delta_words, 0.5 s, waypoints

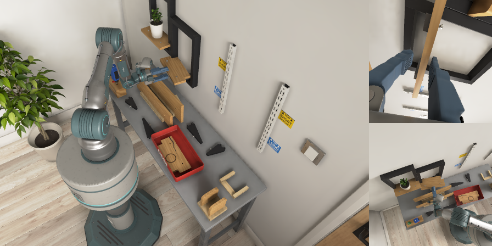R -89 1091 1316, 91 -1 40, 0 -100 -1, 39. Base. Camera 1373, 2 77 64, 100 -2 0

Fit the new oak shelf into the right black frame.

R right 41 down 5 away 18 tipaway 0
